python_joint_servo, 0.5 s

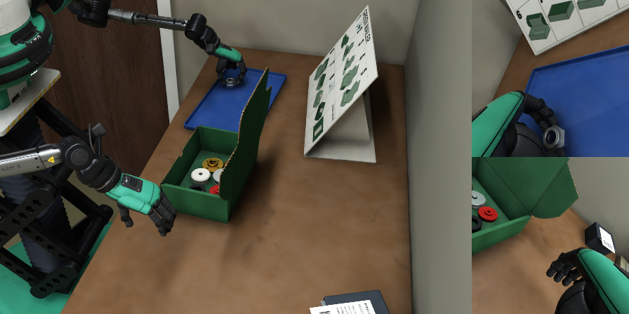R joints 37 77 -49 122 52 -51 36, 454 -266 899, -1 0 -100, 97 24 -1, 56, tips 15 12 125, 21 82 125, 4 82 125, -12 83 121, -27 85 110. L joints -4 49 2 101 25 -62 42, 460 463 802, -1 0 -100, -87 -49 1, 31, tips 15 -23 124, 23 -70 125, 6 -69 125, -9 -40 59, -21 -40 53. Torso joints 287. Base. Camera 788 -924 1656, -17 75 -64, 98 22 0
right.servo_j([0.645, 1.343, -0.847, 2.125, 0.911, -0.897, 0.626])
right.gripper.move(0.056)
right.move_thumb(0.015, 0.012, 0.125)
right.move_index(0.021, 0.082, 0.125)
right.move_middle(0.004, 0.082, 0.125)
right.move_ring(-0.012, 0.083, 0.121)
right.move_little(-0.027, 0.085, 0.110)
left.servo_j([-0.067, 0.852, 0.042, 1.763, 0.435, -1.078, 0.735])
left.gripper.move(0.031)
left.move_thumb(0.015, -0.023, 0.124)
left.move_index(0.023, -0.070, 0.125)
left.move_middle(0.006, -0.069, 0.125)
left.move_ring(-0.009, -0.040, 0.059)
left.move_little(-0.021, -0.040, 0.053)
torso.move(0.287)
base.move(0.000, 0.000, 0.000)

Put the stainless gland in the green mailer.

right.servo_j([0.646, 1.344, -0.846, 2.126, 0.913, -0.897, 0.625])
right.move_thumb(0.015, 0.012, 0.124)
right.move_index(0.021, 0.083, 0.125)
right.move_ring(-0.012, 0.082, 0.121)
left.servo_j([0.035, 0.879, -0.030, 1.987, 0.438, -1.295, 0.798])
left.gripper.move(0.016)
left.move_thumb(0.016, -0.039, 0.120)
left.move_index(0.023, -0.061, 0.123)
left.move_middle(0.005, -0.060, 0.122)
left.move_ring(-0.010, -0.042, 0.056)
left.move_little(-0.021, -0.041, 0.052)
